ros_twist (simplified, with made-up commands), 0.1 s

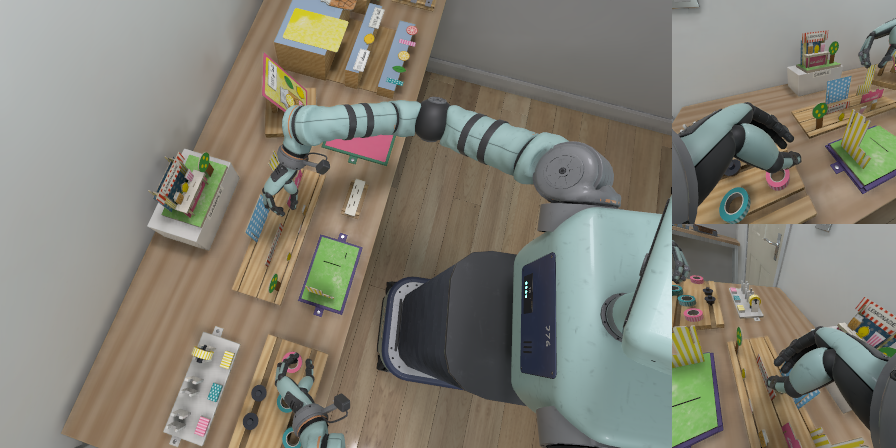R 567 -174 989, -25 37 -89, 84 54 -2, 15, tips 12 26 104, 18 53 106, 3 53 105. L 477 144 966, -9 -64 -77, -99 15 0, 15, tips 12 -26 105, 18 -53 105, 4 -53 105. Base. Camera 415 85 1809, 4 -28 -96, -99 -15 0

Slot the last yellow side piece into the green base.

right_twist: {linear: {x: 0.058, y: -0.142, z: -0.002}, angular: {x: -0.04, y: 0.08, z: -0.66}}
right_gripper: {position: 0.015}
right_thumb: {thumb_x: 0.000, thumb_y: 0.000, thumb_z: 0.000}
right_index: {index_x: 0.000, index_y: 0.000, index_z: 0.000}
right_middle: {middle_x: 0.000, middle_y: 0.000, middle_z: 0.000}
left_twist: {linear: {x: 0.000, y: 0.000, z: 0.000}, angular: {x: 0.00, y: 0.00, z: 0.00}}
left_gripper: {position: 0.015}
left_thumb: {thumb_x: 0.000, thumb_y: 0.000, thumb_z: 0.000}
left_index: {index_x: 0.000, index_y: 0.000, index_z: 0.000}
left_middle: {middle_x: 0.000, middle_y: 0.000, middle_z: 0.000}
cmd_vel: {linear: {x: 0.000, y: 0.000}, angular: {z: 0.00}}
